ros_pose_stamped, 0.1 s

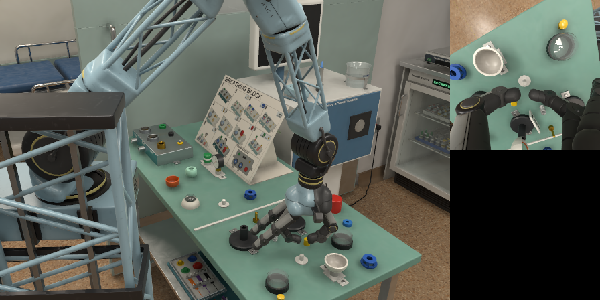R 124 -537 70, 0 0 -100, 2 100 0, 14, tips 0 -20 158, 30 125 156, 0 17 160, -30 125 156. Base. Camera -779 -287 790, 89 -4 -45, -5 -100 0
pose: {position: {x: 0.1236, y: -0.5374, z: 0.0701}, orientation: {x: -0.012, y: -1.000, z: -0.002, w: 0.001}}
gripper: {position: 0.0135}
thumb: {thumb_x: 0.0000, thumb_y: -0.0199, thumb_z: 0.1576}
index: {index_x: 0.0303, index_y: 0.1251, index_z: 0.1565}
middle: {middle_x: 0.0000, middle_y: 0.0169, middle_z: 0.1597}
ring: {ring_x: -0.0303, ring_y: 0.1251, ring_z: 0.1565}
base: {forward: 0.0000, left: 0.0000, turn_left: 0.000}

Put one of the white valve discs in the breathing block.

pose: {position: {x: 0.1285, y: -0.5391, z: 0.0618}, orientation: {x: -0.005, y: -1.000, z: -0.002, w: 0.001}}
gripper: {position: 0.0131}
thumb: {thumb_x: 0.0000, thumb_y: -0.0204, thumb_z: 0.1572}
index: {index_x: 0.0303, index_y: 0.1252, index_z: 0.1564}
middle: {middle_x: 0.0000, middle_y: 0.0172, middle_z: 0.1599}
ring: {ring_x: -0.0303, ring_y: 0.1252, ring_z: 0.1564}
base: {forward: 0.0002, left: 0.0000, turn_left: 0.000}
